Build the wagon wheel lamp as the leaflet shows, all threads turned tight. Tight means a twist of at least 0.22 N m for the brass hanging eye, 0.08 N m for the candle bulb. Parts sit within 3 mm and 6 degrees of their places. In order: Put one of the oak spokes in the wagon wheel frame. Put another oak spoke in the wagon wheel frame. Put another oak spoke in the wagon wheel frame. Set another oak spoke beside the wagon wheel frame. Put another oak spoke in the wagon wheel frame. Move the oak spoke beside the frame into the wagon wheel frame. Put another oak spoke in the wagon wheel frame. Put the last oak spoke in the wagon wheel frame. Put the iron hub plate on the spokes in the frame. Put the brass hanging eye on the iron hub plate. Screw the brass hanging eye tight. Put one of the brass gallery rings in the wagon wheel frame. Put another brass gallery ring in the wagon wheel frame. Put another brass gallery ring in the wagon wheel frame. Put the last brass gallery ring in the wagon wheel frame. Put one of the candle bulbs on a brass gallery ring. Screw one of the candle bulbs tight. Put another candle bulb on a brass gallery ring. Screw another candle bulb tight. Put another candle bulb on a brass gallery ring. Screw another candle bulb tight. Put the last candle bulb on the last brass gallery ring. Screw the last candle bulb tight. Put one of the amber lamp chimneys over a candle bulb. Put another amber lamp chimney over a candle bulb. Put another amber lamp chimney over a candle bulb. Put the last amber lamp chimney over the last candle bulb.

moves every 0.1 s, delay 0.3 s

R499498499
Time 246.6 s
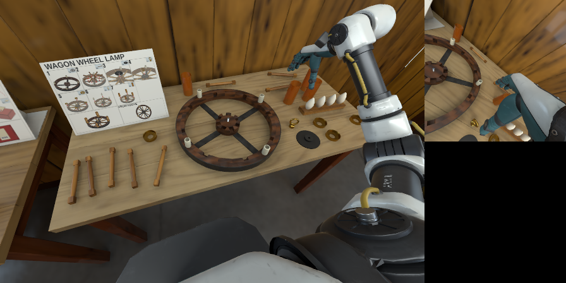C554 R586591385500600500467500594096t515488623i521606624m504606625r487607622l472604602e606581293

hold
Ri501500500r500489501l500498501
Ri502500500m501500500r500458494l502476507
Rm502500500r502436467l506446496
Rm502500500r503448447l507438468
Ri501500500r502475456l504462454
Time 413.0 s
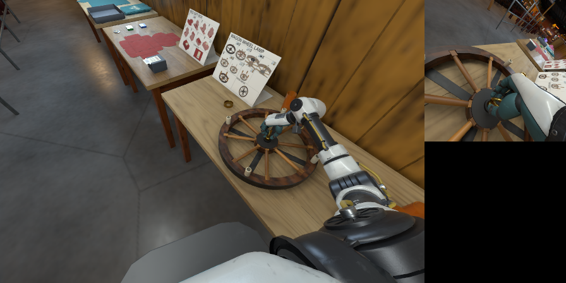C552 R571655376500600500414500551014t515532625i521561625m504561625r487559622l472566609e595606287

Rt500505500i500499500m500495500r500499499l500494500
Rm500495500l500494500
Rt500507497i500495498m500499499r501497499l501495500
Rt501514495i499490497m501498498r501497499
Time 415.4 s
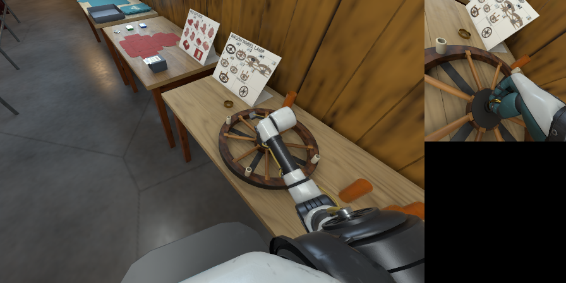C552 R570655380500600500531500595001t513537624i521552625m504554625r487558623l473551610e575623278

hold
hold
hold
R499498499
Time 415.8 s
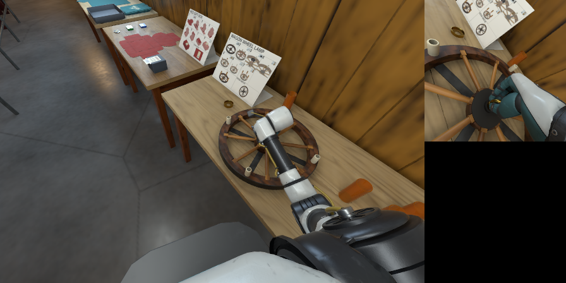C552 R570655380500600500535500594002t513536624i521552625m504554625r487558623l473551610e574623278

Rt505515495i499495498m500496499r501495498
Rt501504499i500499500m500499500r500499500
Rt500498500i500502500m500502500r500502500l500502500
Rt500496500i500503500m500504500r500503500l500504500
Rt501494500i500508500m500508500r500505499l500508500
Rt501485500i500517500m500513500r501509498l500519500
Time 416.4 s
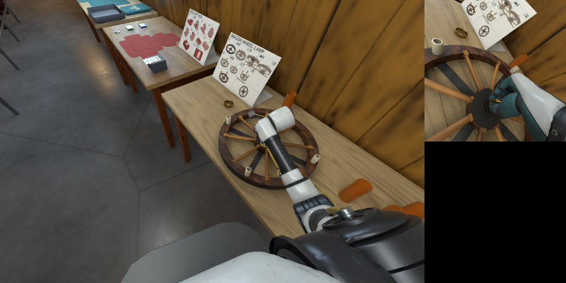C552 R570655380500600500532500595002t514536624i521553625m504554625r487559623l473551610e575623278

Rt501489500i500515500m500513500r501509499l500515500
Rr500508500
Rm500505500r500504500l500506499
hold
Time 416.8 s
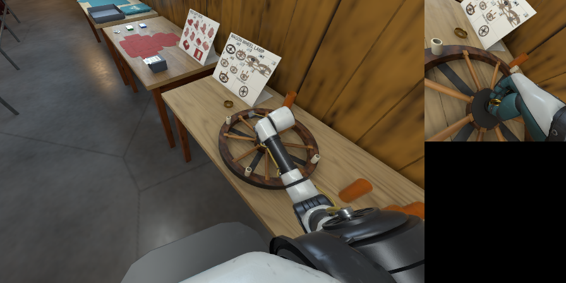C552 R570655380500600500533500594024t514526625i522565625m504564625r487566622l472565610e575623278

hold
hold
Rt501504500i500498500m500498500r500498500l500497500
Rt501507500i500496500m500495500r500495500l500494500
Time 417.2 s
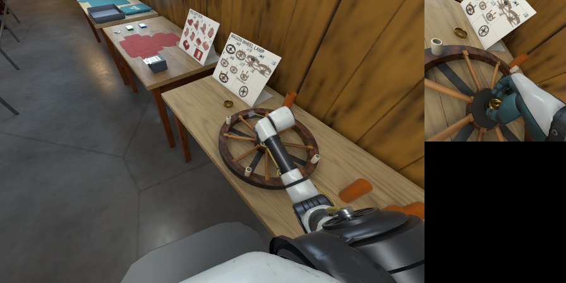C552 R570655380500600500533500594035t514522624i521572625m504571625r488572622l472573609e575623278

hold
Rt500505500i500496500m500495500r500495500l500495500
Rt500504500i500496500m500495500r500495500l500495500
Rt500504500i500496500m500495500r500495500l500495500
Rt500504500i500496500m500495500r500495500l500495500
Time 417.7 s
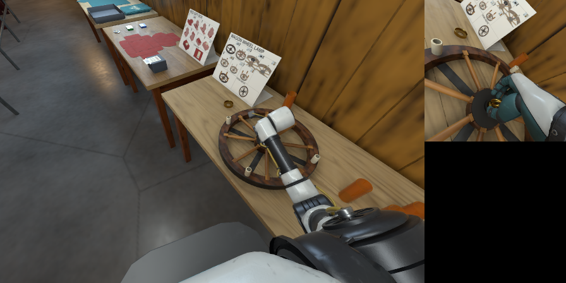C552 R570655380500600500533500594026t515527624i521568625m504568625r488568622l472569609e575623278

Rt500504500i500496500m500495500r500495500l500496500
Rt499504500i500496500m500495500r500495500l500495500
Rt500504500i500496500m500495500r500495500l500496500
Rt499500500i500496500m500495500r500500499l500495500
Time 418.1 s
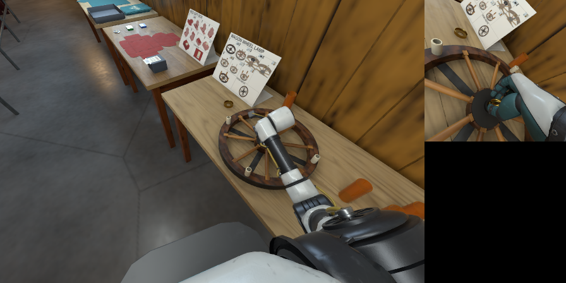C552 R570655380500600500533500594015t516532624i521563625m504561625r488561622l472562609e575623278

Ri500495500m500495500r500501499l500495500
Ri500495500m500495500
Ri500495500l501497500
Ri500495500m500500499
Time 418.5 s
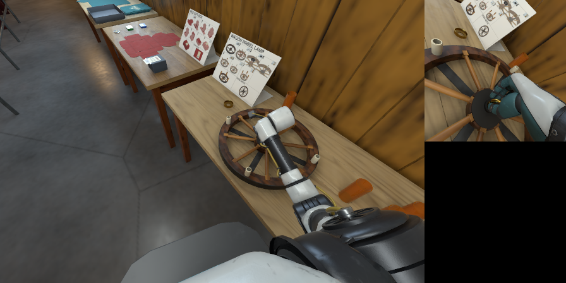C552 R570655380500600500533500594008t515534625i521559625m504556625r487559622l472557609e575623278

Rt501507498i499498499m500498498l500497500
Rt502515495i499495497m500496497r500499500
Rt503522492i499491495m500493497r500498500
hold
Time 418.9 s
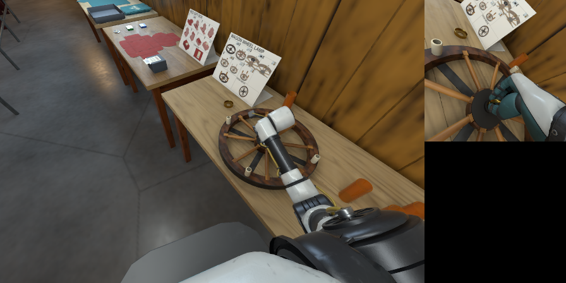C552 R570655380500600501533500594005t514533625i522554626m504553626r487560621l473553609e575623278

R500498499500506500500m500492496r500497499
R500499500500514500500
R501499501500519500500m501491496
R501499501500521500500i499493497
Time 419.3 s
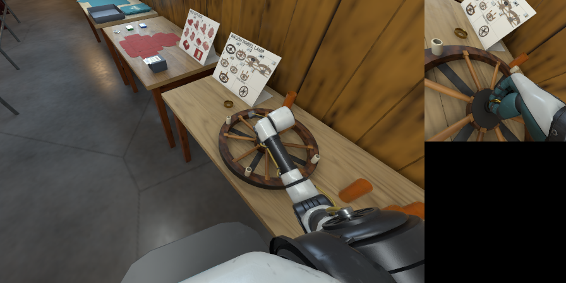C552 R570655380500600501533500594002t514536624i521553624m504554625r487560622l472551609e574623278

R501499500500518500500t506522492i499495498
R501499500500513500500i499497499r501494498
R501499500500509500500
R501499500499508500500
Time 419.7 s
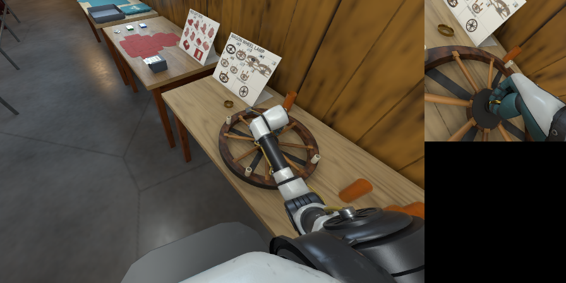C552 R571655381500600501555499584003t512534624i521550623m504554626r487563622l472551609e567625282

R501499499499507500500t508524491i500498499
R501499499500508500500
R501499499500508500500
R501499499500508500500t509524491i500499500
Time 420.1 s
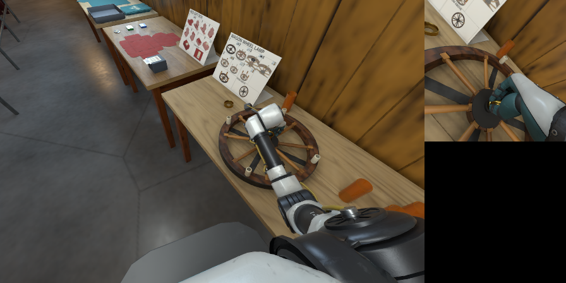C552 R571655381500600501564500577003t511533625i520549623m505554626r487564622l472551609e565624283

R501499499500508500500
R499498499500499500500
Rt511525491i501500500r500492497
hold
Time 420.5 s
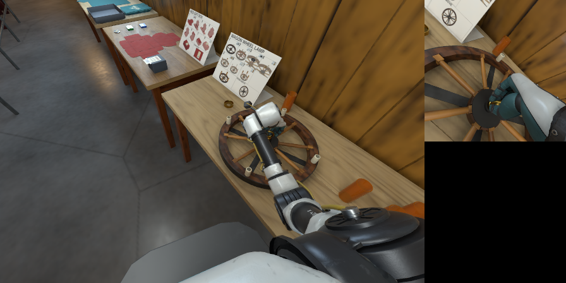C552 R571655381500600501571499570004t511533625i520549623m505555626r487564623l472551609e562624285

R500498499
hold
Rt508519494i499500500m500492497r501494498
Rt503506499i499500500m500497499r500498499
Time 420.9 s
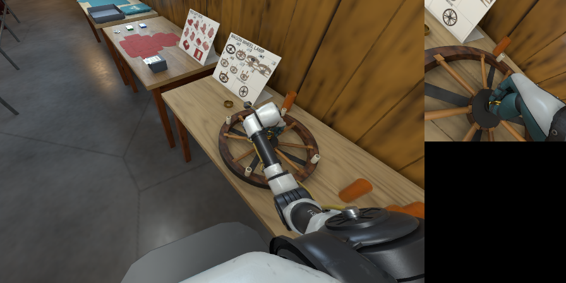C552 R571654381500600501569500573004t512533625i521550624m505555626r487564622l472551609e563624284

Rt500499500i500501500m500501500r500501500l500501500
Rt500497500i501503500m500504500r500503500l500504500
Rt500496499i501506500m500506500r500505500l500506500
Rt502487499i501517501m500513499r500511499l499518500
Rt503490499i500516501m500513499r500508499
Rt503495500i499513501m499510499r501501499l500511500
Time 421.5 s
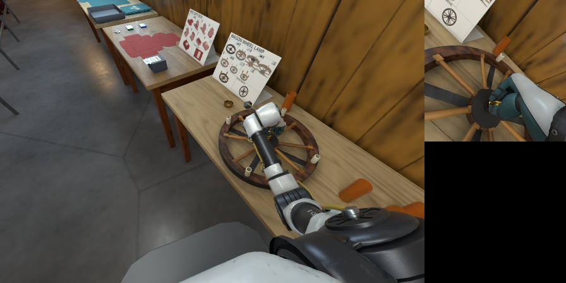C552 R571655381500600501569500572009t511530625i521552624m505557626r487566622l472553609e563624284

Rt502501500m499504500l501507500
hold
R499496499l501503500
R499484499
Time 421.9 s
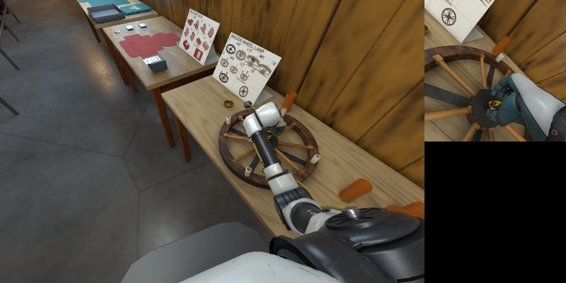C552 R571654381500600501570500572033t514521624i521569625m504570625r487573621l471569609e563624284

R500471497500501500500
R501466488500506500500
R503472477500512500500
R504483469500516500500
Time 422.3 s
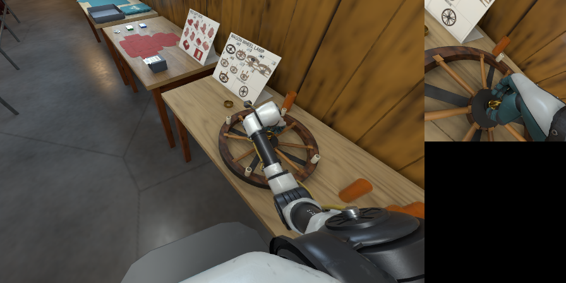C552 R571653381500600501570500572032t515523624i521570625m504570625r488571621l472573609e563624285

R505492466499517500500
R504497469499515500500
R503499474499511500500
R502499484499506500500
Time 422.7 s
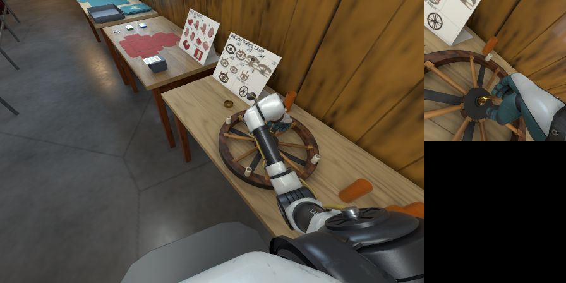C552 R572642372500600501581500559032t515523624i521570625m504570625r488571621l472573609e565625282

hold
R500499499500501499500
R499499500
R498499499500500500500
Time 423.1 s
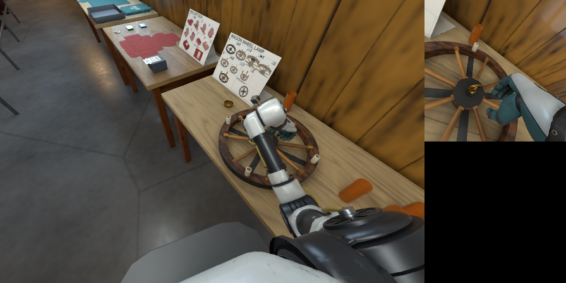C552 R574642364499600500588500548032t515523624i521570625m504570625r488571621l472573609e567626279

B497500498
B488501493
B476502486
R501496495 B463504478
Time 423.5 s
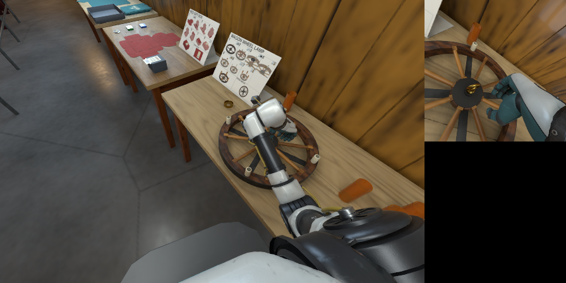C552 R574642363500600500588500547032t515523624i521570625m504570625r488571621l472573609e566626278

B453505472
B444506467
B440506465
B438506463
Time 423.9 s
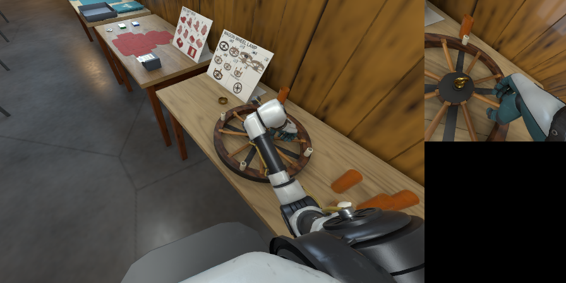C553 R574642362500600500588500547032t515523624i521570625m504570625r488571621l472573609e569626272

B441506464
B444506466
B449506469
B458505475
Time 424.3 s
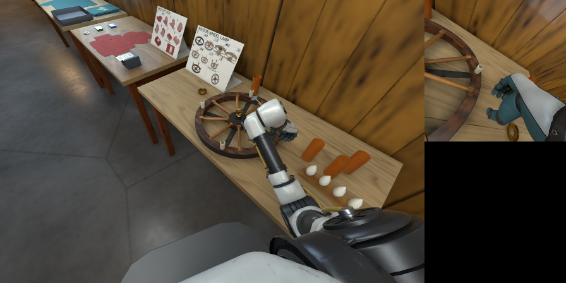C552 R573642363500600500588500547032t515523624i521570625m504570625r488571621l472573609e566626279

B469503481
B481501488
hold
hold
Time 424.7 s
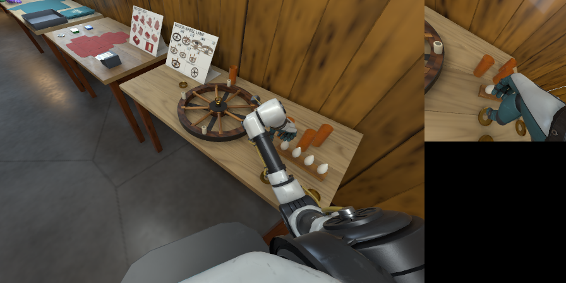C552 R573642364500600501588500547032t515523624i521570625m504570625r488571621l472573609e566626280

hold
hold
hold
hold
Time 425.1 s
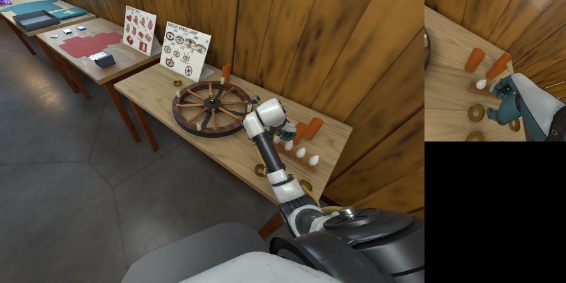C552 R573642365500600500588500548032t515523624i521570625m504570625r488571621l472573609e565626280

hold
hold
hold
Ri500501500
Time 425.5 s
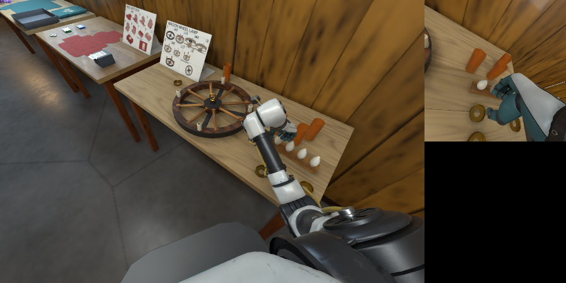C552 R574642363500600500588500547032t515523624i521570625m504570625r488571621l472573609e566626279

Rt500496502i501507502m500503501r500498500
Rt500485502i501518503m500512502r500486493l501493498
Rt500473501i502528501m501525502r501474476l505476488
Rt500471497i502527497m502530499r502472456l507468470
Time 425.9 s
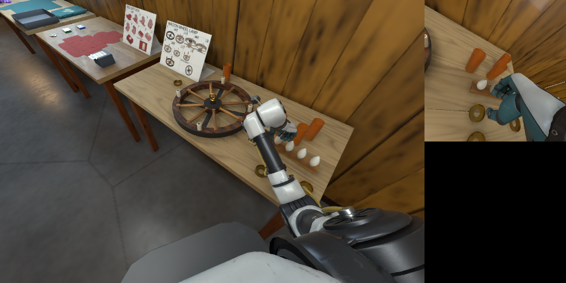C552 R574642363500600500588500547033t515523624i521570625m504570625r488571621l472573609e566626279

Rt500479497i502518496m502524498r502483455l505475460
Rr501494474l502491464
Rl501498482
Rr500500498
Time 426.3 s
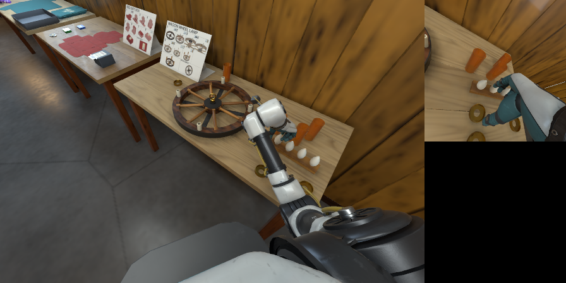C552 R574642364500600500588500547090t515494625i523600626m505598627r489541587l478543588e566626279

Rr500500498l500500498
Rr500500498l500500498
Rr500500498
Rl500500499
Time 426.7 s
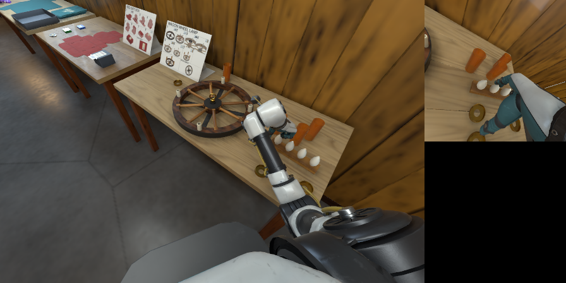C552 R574642364500600500588500547096t515488623i524604625m506606626r490539570l479538562e566626279

hold
Rr500501499
hold
Rr500501499
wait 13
R499512496500502500500t500510502i500493501m500493500
R500528493500504500500i500488501m500488500
R500541490500505500500t500509501i500490500m500489500
R500543490500506500500t500505500m500496500
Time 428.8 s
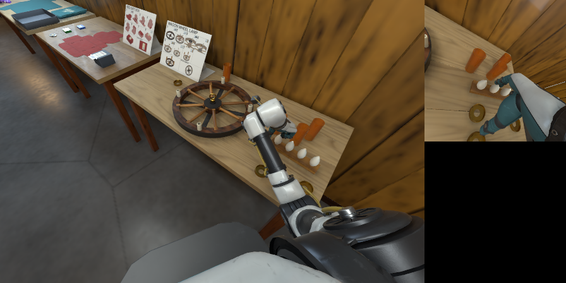C552 R574643363500600500588500547096t515490623i524602625m506605625r490540567l479539560e566626278

R500539491500506500500t500504500i500501499m500495500
R500529493500504500500t500502500m501500500
R500516496t500506501i500497500m500496500r500500499l500501499
Rt500502500i500498500m500498500
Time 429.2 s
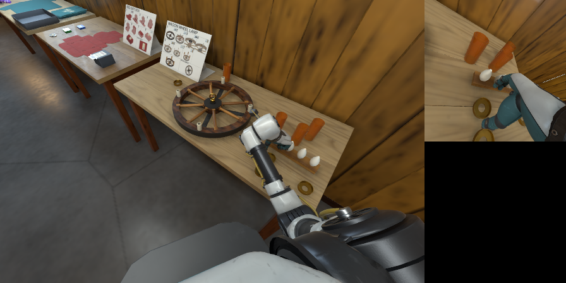C552 R574660360500600500592501540079t515500624i524592626m506594626r490540567l479539560e564629272

Rt500507500i500497500m500496499
Rt500499500i500500499m500499500
Rt500505500i500496500m500496500r500500499
Rt500497499i500501500m500501500r500500501
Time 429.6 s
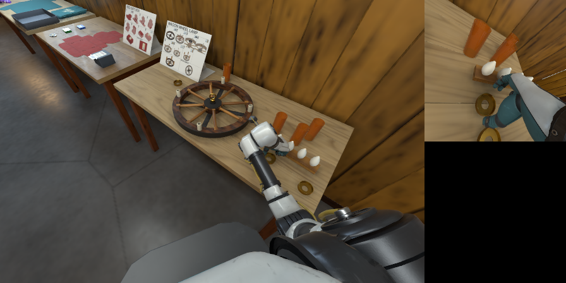C552 R574665359500600500592501538070t515505625i524590625m506590625r490540566l479539559e563630270

R499500499m500501500r500500501
R499509499t500496500
R499518499
R499521499
R499518500
R499510500
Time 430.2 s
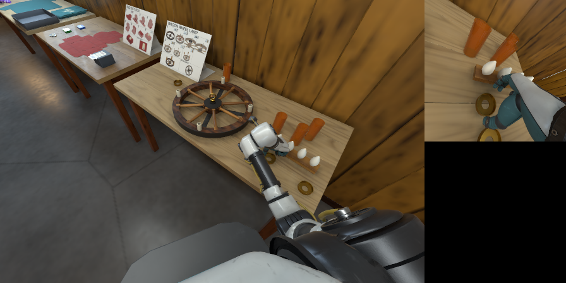C552 R574666359500600500592500538072t515503624i524591625m506590625r490540566l479540559e563630270

hold
R499499499
R499499499500500500500
hold
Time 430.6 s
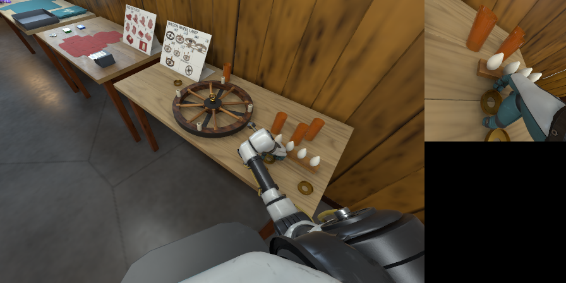C552 R574674359500600500592500538073t515502625i524591625m506590625r490540567l479540559e561631269

Rt500503500i500495500m500495500
hold
Rt500503500
Rt500503500i500495500m500495500
Rt500503500i500495500m500495500
Rt500503500i500495500m500495500
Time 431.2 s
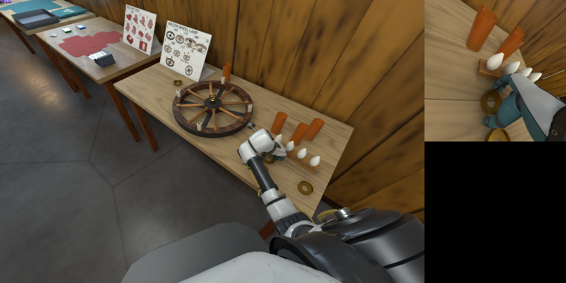C552 R574674359500600500592500538067t515505625i524587625m506587625r490540567l479540559e561631269

Rt500503500i500495500m500495500
Rt500504500i500495500m500495500
Ri500495500m500495500
Rt500499500i500495500m500501500
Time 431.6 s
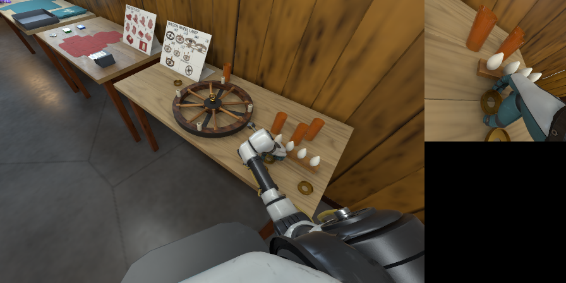C552 R574674359500600500592500538059t515508625i524582625m506582625r490540567l479540559e561631269

Rt500500499i500499500m500499500
Rt500506500i500498500m500497500r500500499
Rt500513499i499496499m500494499r500500497l500500498
Rt501516499i499494499m500493499l501500497
R499491500i499493499r500500497
R499477500500499500500t501515498i500491499m500491498r500500497l501501498
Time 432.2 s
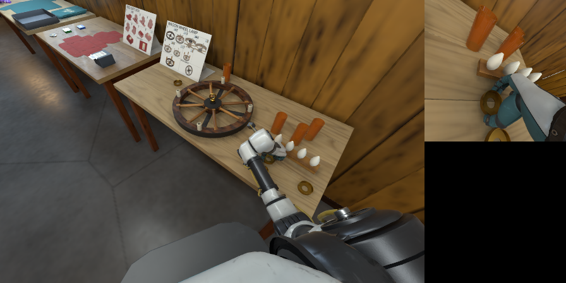C552 R574674359500600500592500538055t515509624i524579626m506579625r490540566l479540559e561631269

R499460500500497500500r500500497l500500498
R499448500500493500500r500500497l500500498
R491446503500489500500t501516499i499492499r500500497l500500498
R478451509500486500500
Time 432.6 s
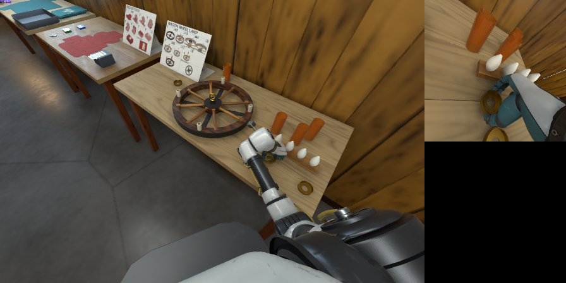C552 R574669359500600500592500539053t515510624i524579625m506579625r490540562l479540556e563630269

R464464516500485500500r500501497l500501498
R453478522500484500500
R447491524500483500500
R445496524500482500500r500501499l500501498
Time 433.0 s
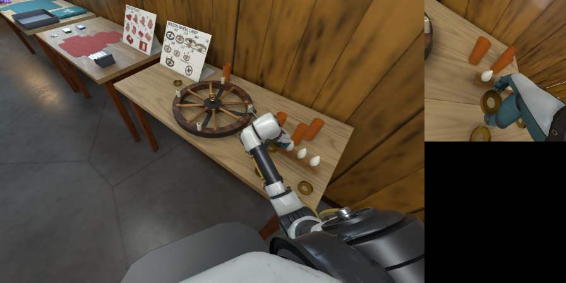C552 R570651360500600500586500551053t515510624i524578625m506579625r490540559l479540554e563629273

R445498524500482500500
R446498524501481500500
R447499524501481500500r499501499
R446498524501481501500
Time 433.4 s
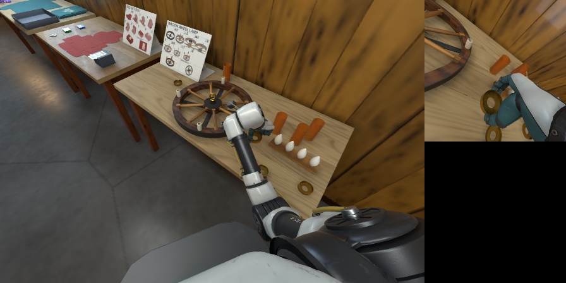C552 R548646371500600499570501572053t515510624i524578625m506579625r490541557l478541551e541628281

R446498523500482501500
R446498523500482500500
R446498524501483500500
R446498524501484501500
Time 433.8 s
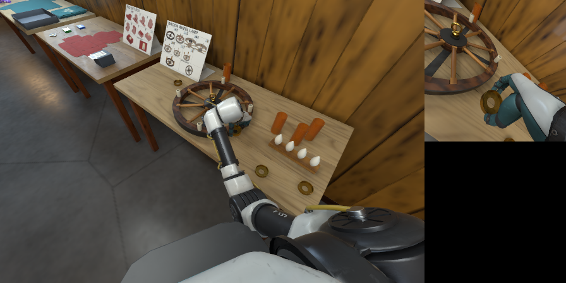C552 R530646380500600499551500586053t515510624i524578625m506579625r490542556l478542551e530624285

R448500523500486501500
R450503521500487501500
R460507517501490500500
R472513511501493500500
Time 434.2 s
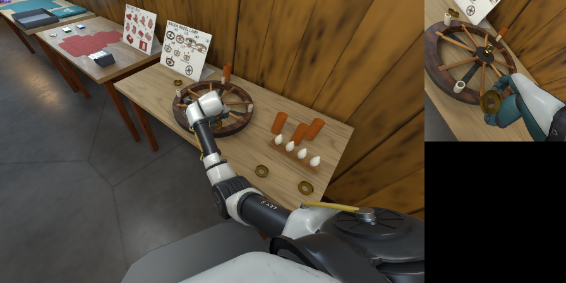C552 R505646391500600499527501596053t515510624i524578625m506579625r490542556l478542551e516614293

R486513505501496501500
R495507501
hold
R500498498500500500500
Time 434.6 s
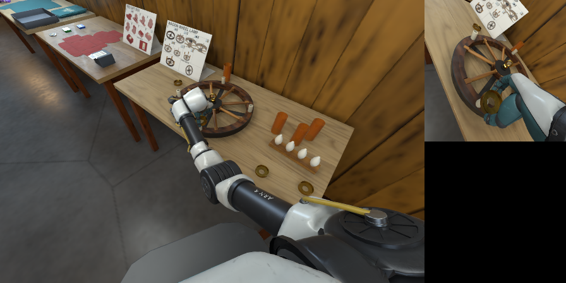C552 R491650398501600499514501599053t515510624i524578625m506579625r490542556l478542551e512608297

hold
R500499499
R500500500499500499500
R500501501
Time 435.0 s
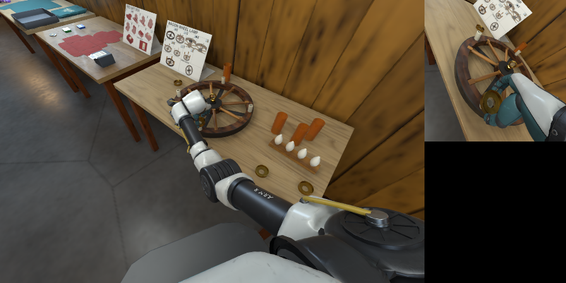C552 R490651398500600499513501599053t515510624i524578625m506579625r490542556l478542551e512608298

R500502500499500499500
R500504499
R500504499
R499504499
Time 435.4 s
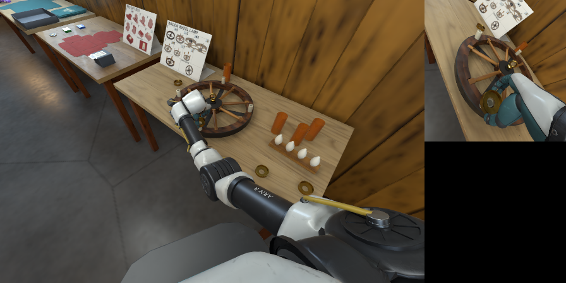C552 R491652399501600498513502599053t515510624i524578625m506579625r490542556l478542551e512607299

R500504498
R500503498
R500504498
R499504499
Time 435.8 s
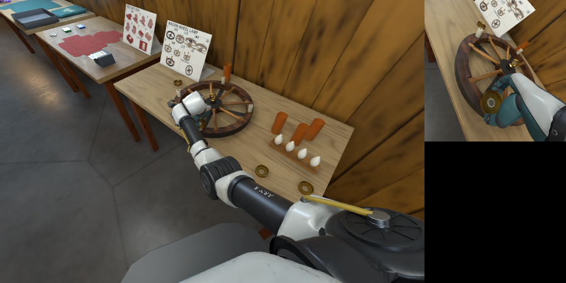C552 R491655399501600498513502599053t515510624i524578625m506579625r490542556l478542551e512606299

R499505499
R500504499
R500504499
R500504498
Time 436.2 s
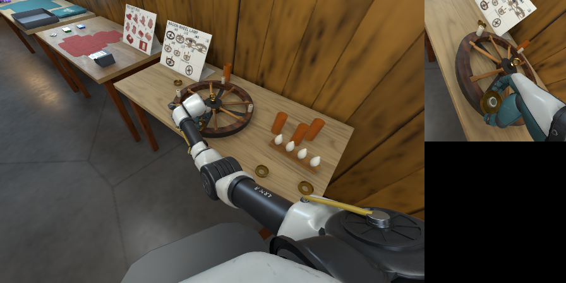C552 R491657398501600498513502599053t515510624i524578625m506579625r490542556l478542551e512607299

R499504498
R499504499
R500504499
R500504499
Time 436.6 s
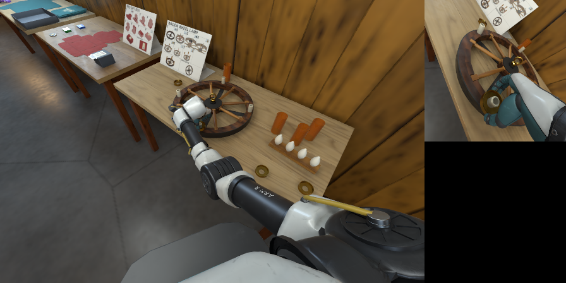C552 R491659398501600498513502599053t515510624i524578625m506579625r490542556l478542551e512607299

R500504499
R499504499
R499502499
hold
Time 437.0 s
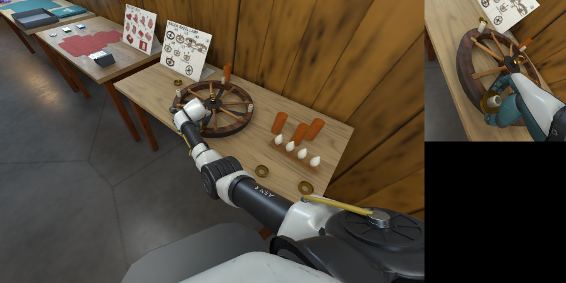C552 R491662398501600498513502599053t515510624i524578625m506579625r490542556l478542551e512607299

R500500498
hold
hold
R499498499
hold
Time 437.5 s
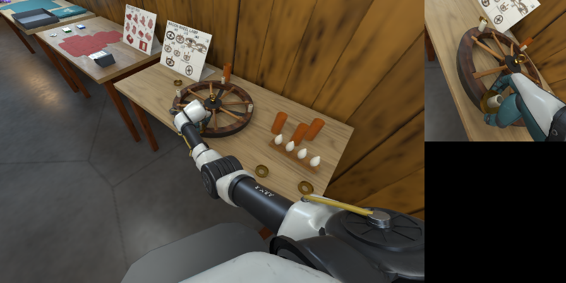C552 R491663399501600498513502599053t515510624i524578625m506578625r490542556l478542551e512606300

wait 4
Rt501510499i499495499m500495499r500501500
R500498498t500502500i500499500m500499500r500501500
Rt500498500i500502500m500502500r500499500
Rt500497500i500504500m500504500r500499500
Rt500494500i500509500m500508500r500499501l500500501
Rt500492500i500511500m500511500r500499504l500498504
